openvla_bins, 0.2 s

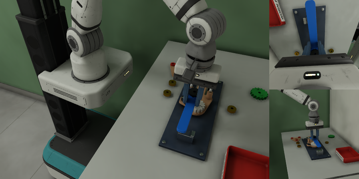R 163 30 678, 1 76 65, -92 -24 31, 24. Base. Camera 562, -1 -76 -65

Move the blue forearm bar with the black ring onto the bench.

102 135 120 128 128 128 0 128 128 128
